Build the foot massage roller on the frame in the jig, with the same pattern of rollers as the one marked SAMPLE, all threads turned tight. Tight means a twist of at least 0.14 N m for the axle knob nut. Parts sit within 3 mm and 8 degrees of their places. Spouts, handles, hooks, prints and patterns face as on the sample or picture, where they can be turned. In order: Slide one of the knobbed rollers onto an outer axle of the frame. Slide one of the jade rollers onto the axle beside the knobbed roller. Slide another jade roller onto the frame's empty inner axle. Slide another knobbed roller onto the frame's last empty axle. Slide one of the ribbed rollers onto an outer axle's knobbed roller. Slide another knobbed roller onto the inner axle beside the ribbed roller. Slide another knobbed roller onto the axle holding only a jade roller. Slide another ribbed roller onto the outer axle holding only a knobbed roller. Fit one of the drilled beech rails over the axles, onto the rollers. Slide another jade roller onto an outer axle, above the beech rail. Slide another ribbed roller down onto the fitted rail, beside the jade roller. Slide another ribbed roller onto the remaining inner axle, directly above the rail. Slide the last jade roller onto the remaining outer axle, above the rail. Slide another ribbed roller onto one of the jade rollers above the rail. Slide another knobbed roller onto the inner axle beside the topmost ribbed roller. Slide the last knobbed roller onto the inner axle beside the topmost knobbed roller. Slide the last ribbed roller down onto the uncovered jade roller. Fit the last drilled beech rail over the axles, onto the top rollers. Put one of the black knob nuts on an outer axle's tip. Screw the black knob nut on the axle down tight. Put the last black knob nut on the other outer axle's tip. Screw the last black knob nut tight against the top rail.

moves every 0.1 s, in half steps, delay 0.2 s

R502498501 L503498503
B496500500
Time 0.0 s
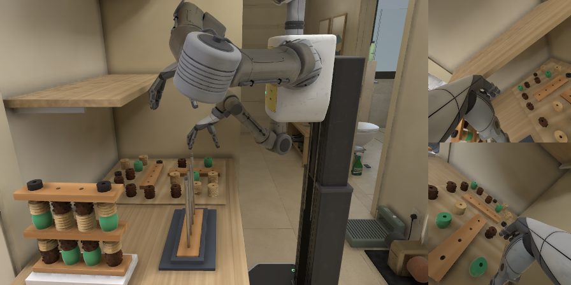C518 R493604558500600500400500502103t509490633i525612635m507613635r489613631e581609580 L475540471500600500600500498104t509510633i525388635m506387635r489387631e502508385

B485500500
B469500500
B455500500
B445501500
R510496502 L513494501 B439501500
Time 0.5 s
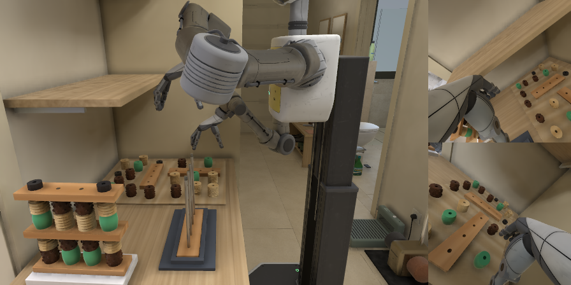C518 R503604558501600500400501502103t509490633i525612635m507613635r489613631e592608579 L484541471501600500600499498104t509510633i525388635m506387635r489387631e513507385

B438500500
B443500500
B453500500
R497502503 B466501500
B480500501
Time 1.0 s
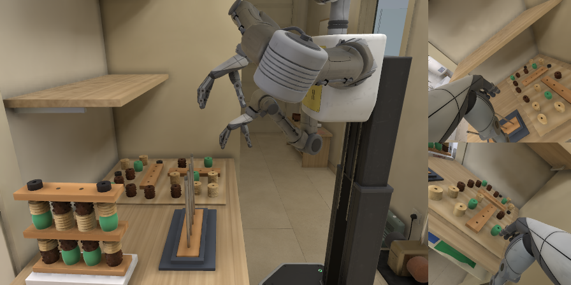C518 R534604557500600500400500502103t509490633i525612635m507613635r489613631e620609578 L516540470500600500600500498104t509510633i525388635m506387635r489387631e542508384

hold
hold
hold
hold
hold
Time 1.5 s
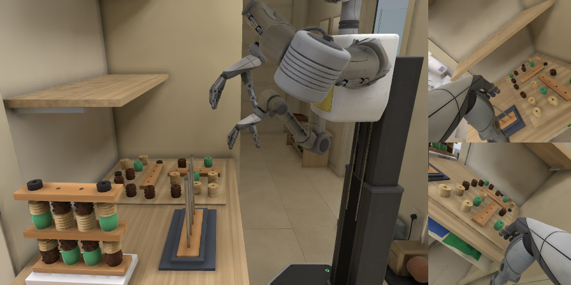C518 R537604557500600500400500502103t509490633i525612635m507613635r489613631e625609578 L519540469500600500600500498104t509510633i525388635m506387635r489387631e547508384

hold
hold
hold
hold
R512514497500500491500
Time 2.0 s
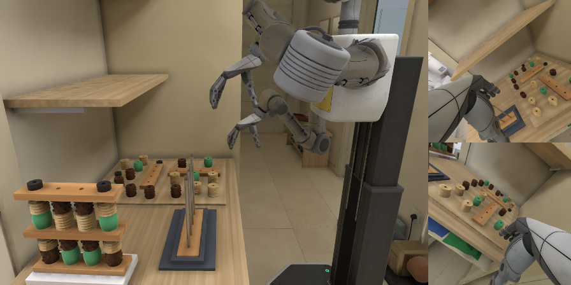C518 R538604557500600500400500502103t509490633i525612635m507613635r489613631e626609578 L520540469500600500600500498104t509510633i525388635m506387635r489387631e548508384

R528530496500500480500
R549552507499498473500
R566566524498498471500e554492522
R578572540499500473500e577484549
R581570553501500478500e589478556
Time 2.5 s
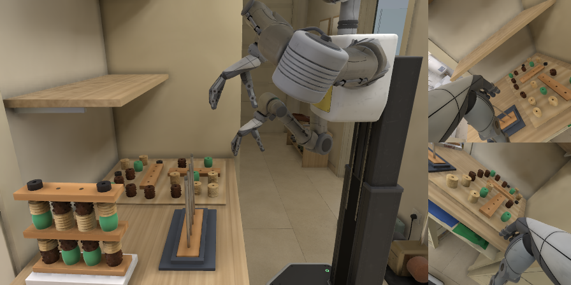C518 R547614558517599500401517501103t509490633i525612635m507613635r489613631e632608579 L520540469500600500600500498104t509510633i525388635m506387635r489387631e547508384

R581566557499500482500
R581566559498500486500
R579564558500498487500
R575560557501498487500
R562548546501500489500
